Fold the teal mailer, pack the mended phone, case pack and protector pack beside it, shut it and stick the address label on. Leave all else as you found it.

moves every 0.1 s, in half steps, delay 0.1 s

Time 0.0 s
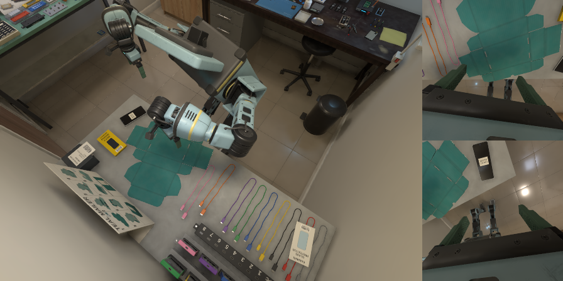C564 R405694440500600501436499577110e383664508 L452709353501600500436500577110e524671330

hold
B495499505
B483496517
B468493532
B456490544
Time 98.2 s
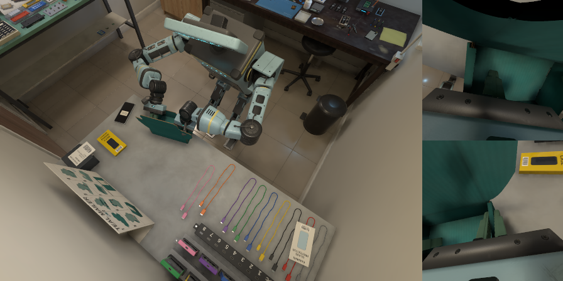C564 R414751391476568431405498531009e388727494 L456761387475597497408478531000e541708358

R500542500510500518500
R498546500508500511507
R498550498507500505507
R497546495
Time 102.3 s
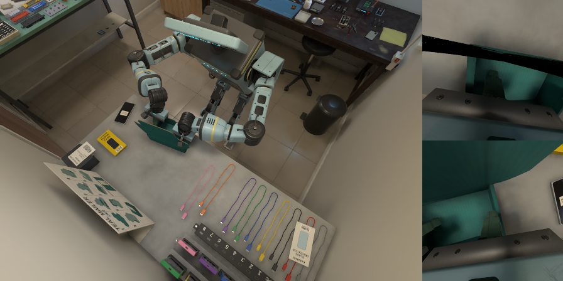C564 R420746388473595483411482542000e399706464 L455761372475597501413477543000e544709357

R502506444496514501500 L497516421498514498500
R504500444496514501500 L497516423498514498500
R504500446496514501500 L497516425498514498500
R505502448496514501500 L496516427498514500500
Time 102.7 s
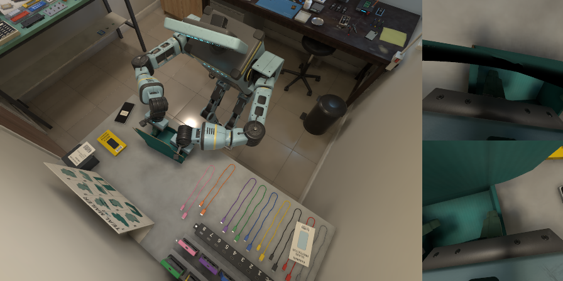C564 R420747377470594484416483552000e407705455 L453761356476597504418477552000e544709357

R504500456498512502500 L497514439496510499500
R503498468498508502500 L498512455496508497500
R501488482 L500502472
R496476497 L502482486
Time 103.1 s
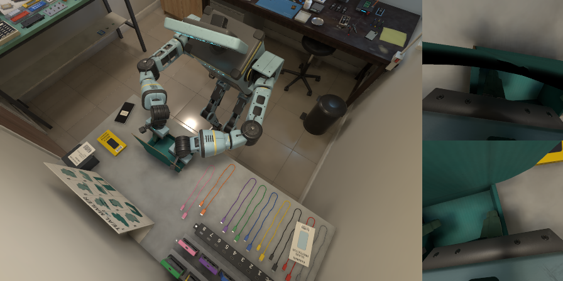C564 R421746368468593485422483560000e415704448 L452761345476597506422478559000e541709358

R486466530 L502444498
R473466561 L505410505500500502500
R458478583500498498500 L522406503500496500500
R450496592503496496500 L541424498500490498500
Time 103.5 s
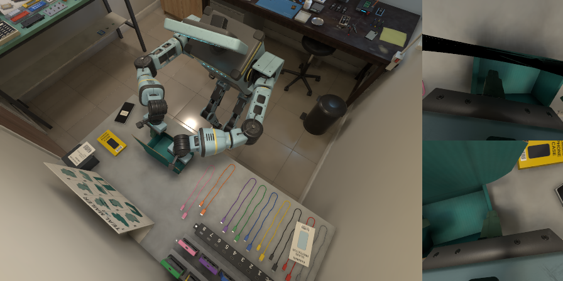C564 R418740373467593484422483560000e410701453 L453750343476597505423478559000e541704358

R448506594507492493500 L558454492503478496500e552472489
R448506594509488491540 L568478490505470495540e558482488
R448506596510488489540 L574492488503466492540e562490493
R448504596508488489540 L574496488503466492540
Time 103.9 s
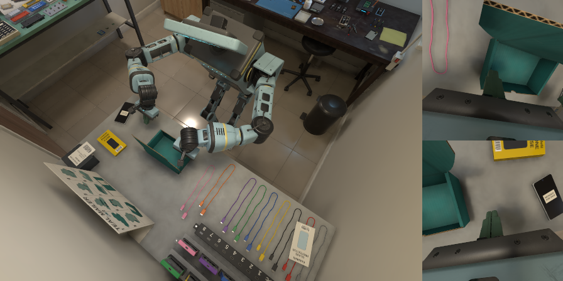C564 R407740393472595485418484555007e395703471 L465739342478598503414479547002e551698356

R448502594507488491540 L574496488503466492540
R450510596510488489540 L577504487505464493540
R448502594508490489540 L575496486503464494540
R448504596507490491540 L574496488503466492540
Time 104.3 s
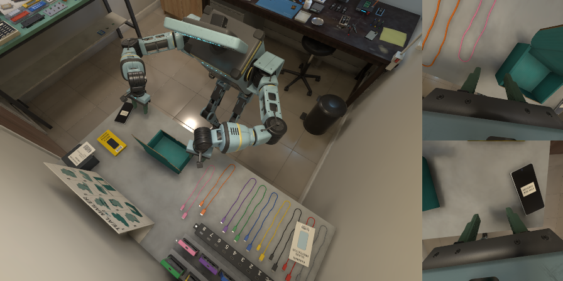C564 R396741414481598489412488546065e386704492 L481738339483599500404484522059e565697354

R448504596507488491531 L576498489503466492536
R448504594509488491500 L576498489505466493500
R448504594510488489500 L576498489505466493500
R450502594508488489500 L574498488503466492500
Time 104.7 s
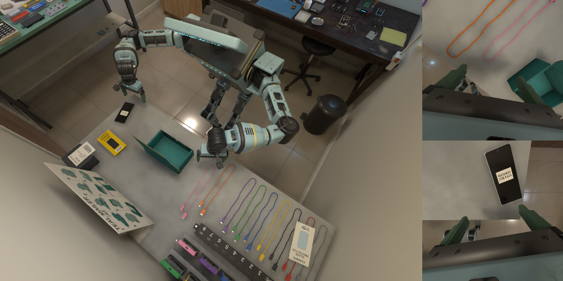C564 R385741435489599493408493538110e382706513 L498737336489599498401488496110e578697355

R448504594507488491500 L574498490503466492500
R451506590507490493500e506498541 L574496490503466492500e552494516
R459516573507492493500e510504556 L576496489503466492500
R470528554503494494500e510500544 L576498489503466492500
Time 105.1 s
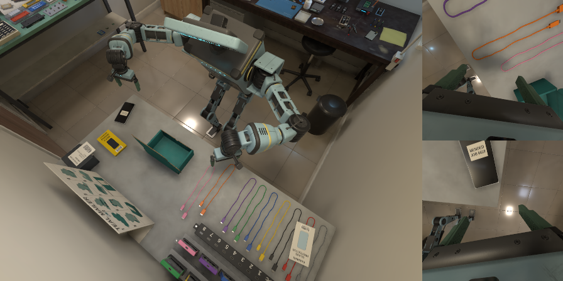C564 R374742456497600498404498529110e384706530 L514736334494600498405494470110e590697358

R484534528502496498500 L574498488503466492500
R497534508 L568498490503468494500
R500522500 L543498494503480496500
L514500498
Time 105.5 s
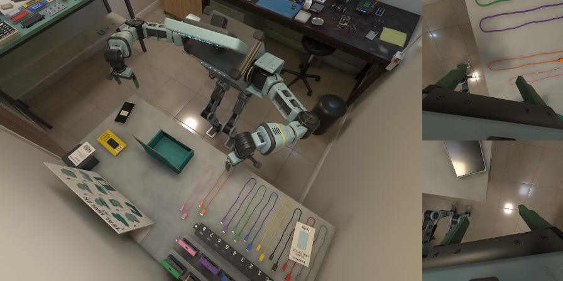C564 R370749463500600500403500526110e385707537 L530736332500600500416500446110e600698362

hold
hold
B501500500
B507504500
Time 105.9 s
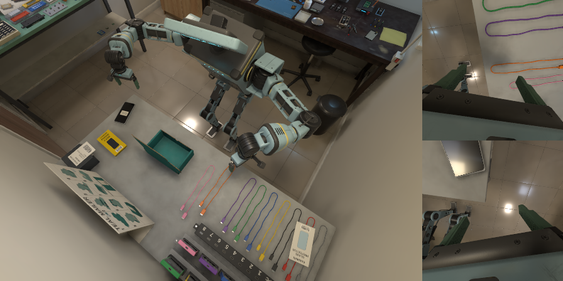C564 R370750463500600500403500526110e385708537 L532736331500600500417500444110e601698362

L500500500 B519512500
B532520501
B542527501
B547530500
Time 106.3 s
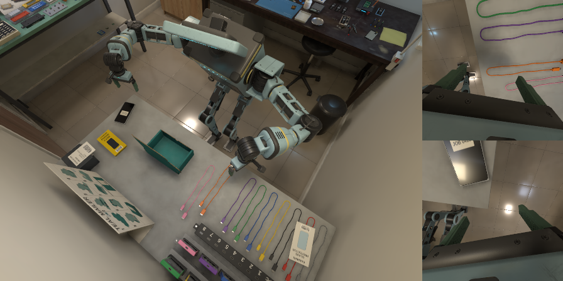C564 R369749455500600500403500526110e384708528 L531735324500600500417500444110e600698354

B548530500
B544528500
B536523500
B525516500
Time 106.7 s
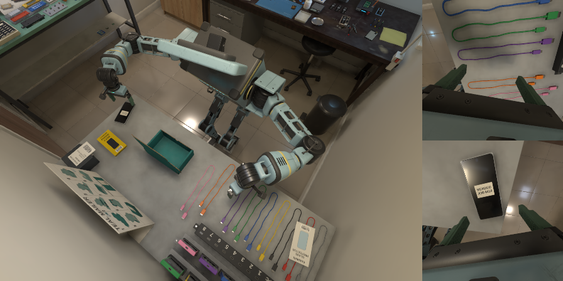C564 R367750430500600500403500526110e382708504 L529736298500600500417501444110e598698330

B512507500
hold
hold
hold
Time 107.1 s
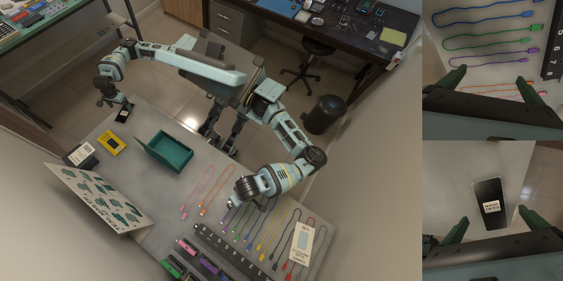C564 R366750422500600500403500526110e381708496 L528736290500600500417501444110e597698321

hold
hold
hold
hold
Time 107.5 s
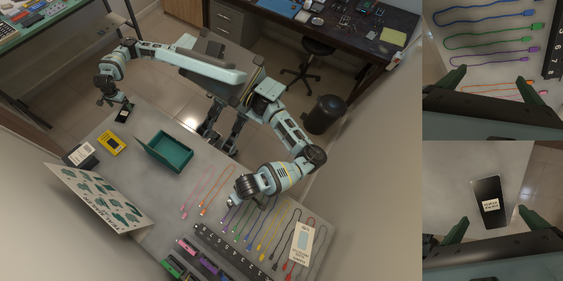C564 R366750422500600500403500526110e381708496 L528736291500600500417500444110e597698322

R503532496500502500478 L540502475
R503562494 L578506453500498500500
R505562497 L577506455500486502500
R502544498 L555504468499474504500
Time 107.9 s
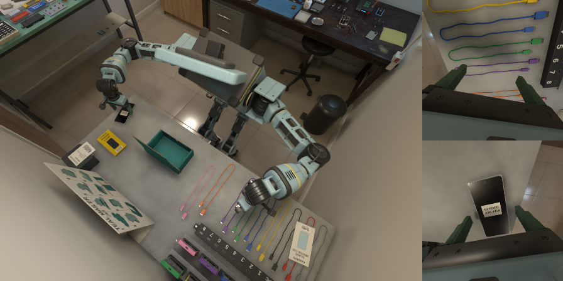C564 R367758421500600500404500526088e381709496 L539736284500600500418500443110e601699324

R500524500 L540502473499466506500
R498508500500500500476 L538502475499462506500
L536504477499462506500
L536504477499462506500
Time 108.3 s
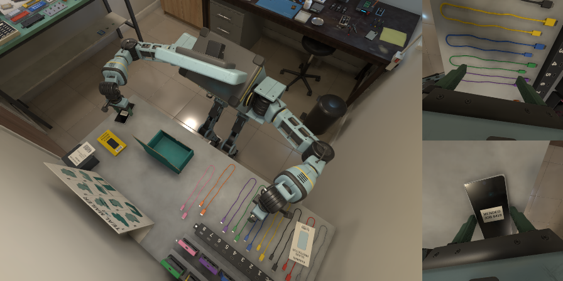C564 R367762421499600500404499527071e382711496 L548737278496600499436497423110e607701327

L536502477499464506500
R498498500 L536502475499464506500
R500474500 L536502475499462506500
R500446500500502500490 L538502475499462506500
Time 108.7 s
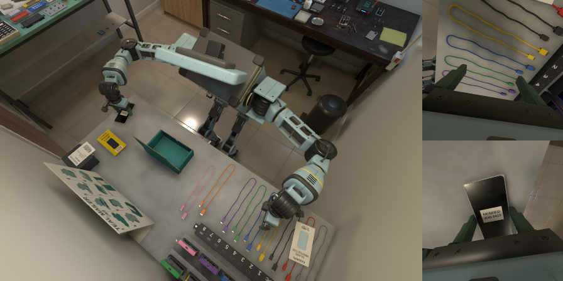C564 R367761421500600500404500527071e382711496 L556738273492600497460494409110e611702330

R509426495500506500500 L538502477499464506500
R520422489500514498500 L538504475499464506500
R531440478500524498500 L538504475499462506500
R543464470500532500500 L538502475499462506500
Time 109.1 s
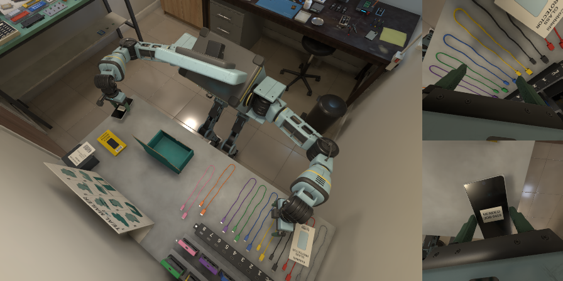C564 R369746420500600500406500534071e381708494 L564738268488599494488492401110e614702332

R549480467500536500500e494490471 L538502475499462504500
R551486465500536498500 L538502475499462506500
R551490465500536498500 L538504475499464506500
R551492465500538500500 L538504475499464506500
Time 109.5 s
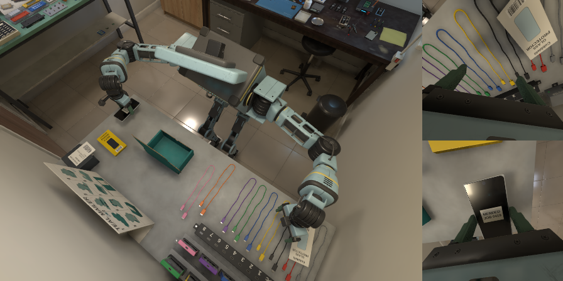C564 R380742412500600500418500558071e379706487 L572739262486599490517492402110e616702334

R551488465500538500500 L538502475499462506500
R551488465500538498500 L538502477499462506500
R551490465500536498500 L538502475499464506500
R551490465500536500500e498492457 L538502475499464506500
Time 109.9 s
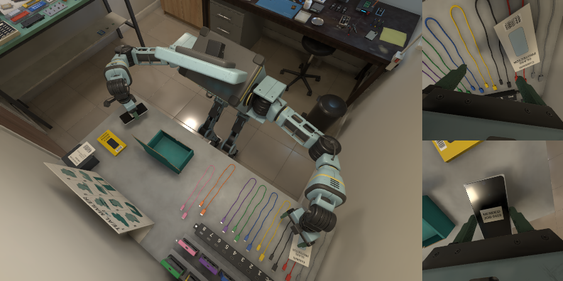C564 R391740404500600500438500579071e379706478 L580739257485598486544493410110e617703335

R551490465500538500500e501484452 L538502475499462504500
R551488465500538498500e503484450 L540502475499462504500
R551488465500536498500e505478452 L538502475497464506500
R551490465500536498500e507472452 L538504475497464506500
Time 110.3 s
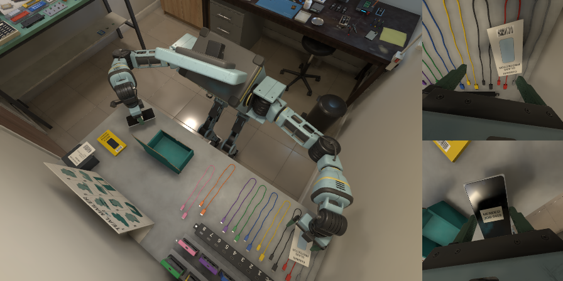C564 R402738396500600500462500593071e379704468 L589739251486597481568495426110e617703334

R551490467500538500500 L540504477499462506500
R551488465500538500500 L538504477499462506500
R551490465500536498500 L533514479499464506500
R551490465500536498500 L527526484499468504500
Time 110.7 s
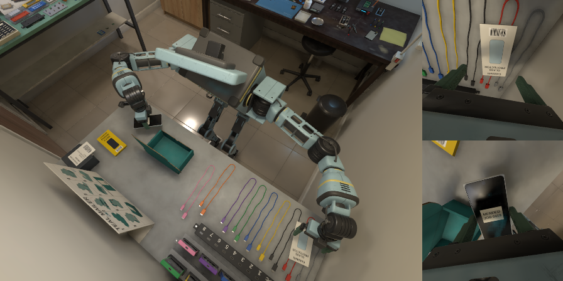C564 R414736389500600501489499599071e380699457 L597741246488596477586498449110e616703334

R550490465500538500500 L514534490500480502500
R550490465500538500500 L505534497
R550492463500536500500 L502522500
R548496460500536500500
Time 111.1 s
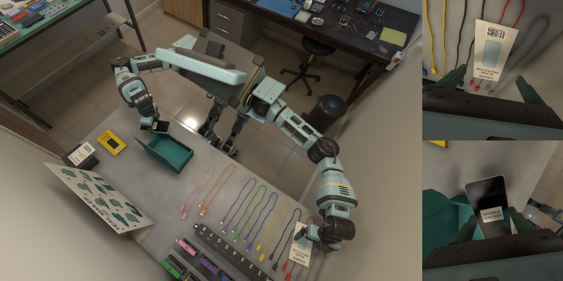C564 R424734381500600501518499598071e384697445 L600748244489596475591500460110e616705334

R542502458498538500500
R539506453498538500500e525488453
R534512448500536498500
R528518447500534500500
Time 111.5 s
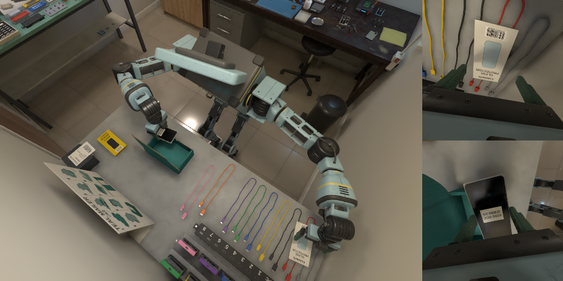C564 R434735371500600500545500589071e390695434 L600748244489596475591500459110e616705334

R526524443500522500500
R524526443
R519522452
R513516466498500500500
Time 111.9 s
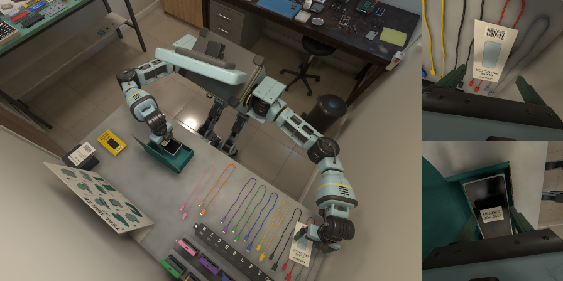C564 R439740359500600501556499583071e397696423 L600748244489596475591500459110e616705334

R507508483
R501502494
hold
hold
hold
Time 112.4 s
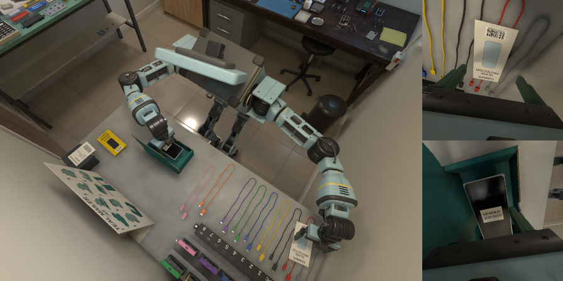C564 R440742355500600500556500583071e399697419 L600748244489596475591500459110e616705334

hold
R502498502 L500500502
R501496504 L500498502
hold
R500498500
hold
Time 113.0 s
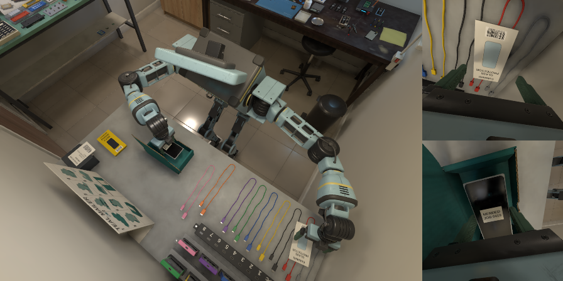C564 R440741356500600500556500583071e399697420 L600747244489596475591500459110e616705334

hold
R502536500
R504570501500502500500
R504574501
R502560500
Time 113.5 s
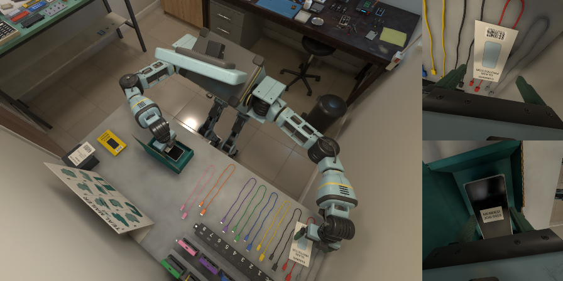C564 R441751356500600500557500582071e399701420 L600748244489596475591500459110e617705334

R500548500
R500536500
R500516500
R500506500500500500510
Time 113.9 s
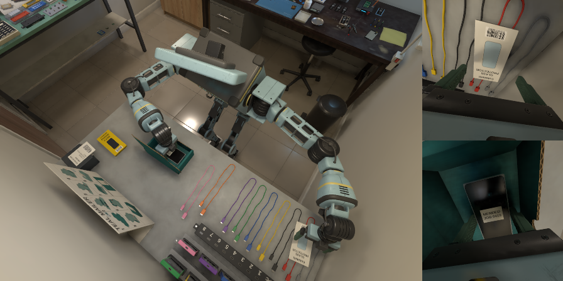C564 R441761356500600500557500582071e398707420 L600747244489596475591500459110e616705334

R500500500500500500508
R500500500
hold
hold
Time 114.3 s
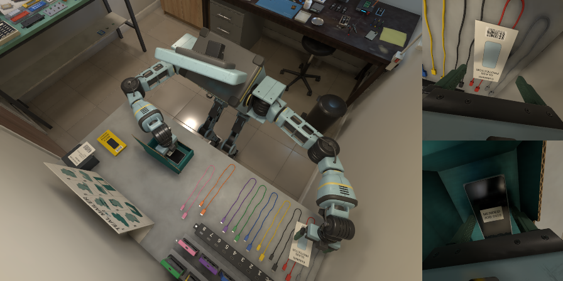C564 R441761356500600500557500582079e399707420 L600747244489596475591500459110e616705334

hold
R502454502
R501408508
R494396525
R485414546
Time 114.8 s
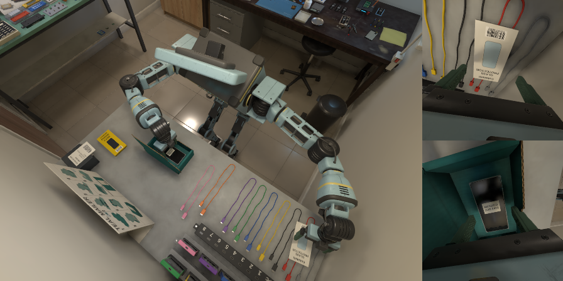C564 R441748357500600500557500582079e398702420 L600748244489596475591500459110e616705334

R471444573
R457474589502502500530e451488576
R441490588e449494590
R428496581500502500500
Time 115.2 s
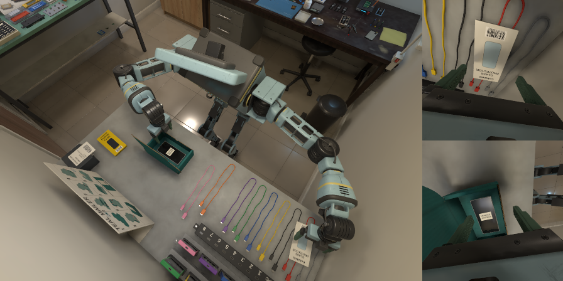C564 R434738373500600500557500582095e391696432 L600748244489596475591500459110e616705334

R415500571500502500500
R408502562
R405500555502502500500
R405500555
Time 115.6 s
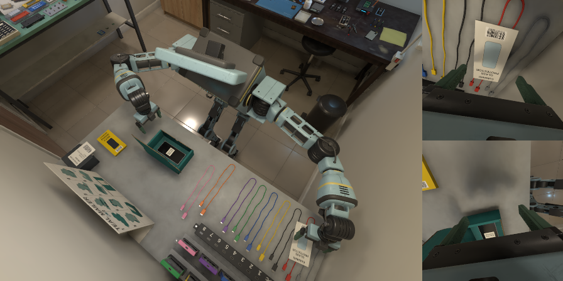C564 R415737388500600500558500581109e382698453 L600748244489596475591500459110e616705334

R405500557500502500500e487506589
R403500555500504500500e492504586
R401502542e497502566
R402502524
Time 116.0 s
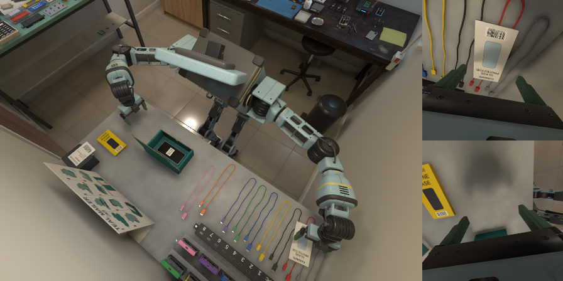C564 R394738400501600500560500580109e379700472 L600748244489596475591500459110e616705334

R407504485500502502500
R417510446
R429512419500502502500
R434512410
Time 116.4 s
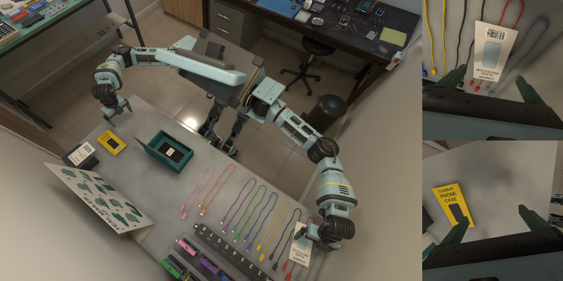C564 R375739395501600500561500579109e378701472 L600747244489596475591500459110e616706334

R438512408500502502500
R442514411
R452522424500502502500
R466532445
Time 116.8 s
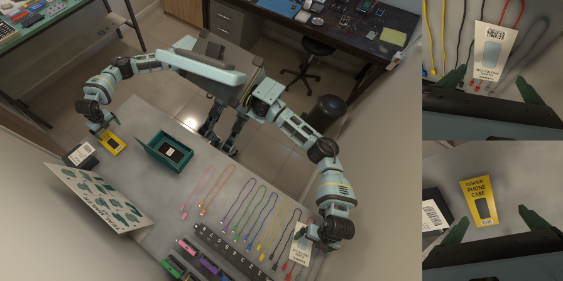C564 R361742377501600500562499578109e382701451 L600747244489596475591500459110e616706334

R482538467
R496536487
R500522498
hold
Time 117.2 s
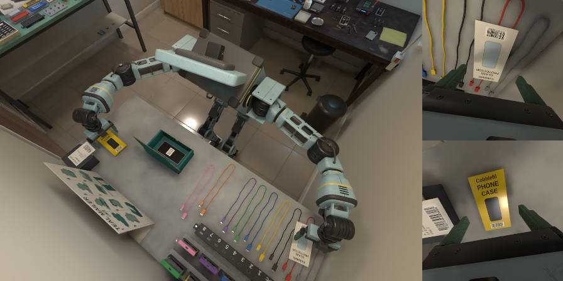C564 R358749371500600500562499578109e385703442 L600747244489596475591500459110e616706334

hold
R500500498
hold
R500506500500502500488
R501530506
R503554510
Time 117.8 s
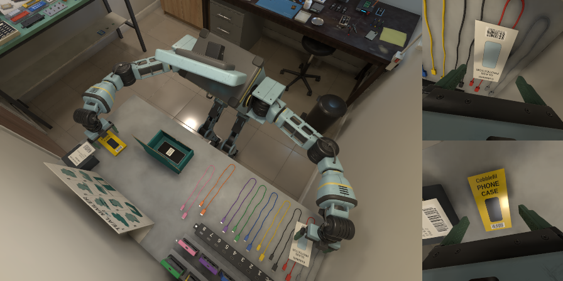C564 R358750371500600500563500578104e384704443 L600747244489596475591500459110e616706334

R501554506
R500540502
R500522500
hold
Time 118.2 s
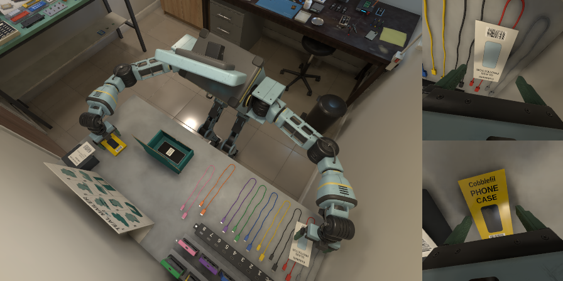C564 R358760372500600500563500578097e383709445 L600747244489596475591500459110e616706334

hold
R500500500500500500481
hold
hold
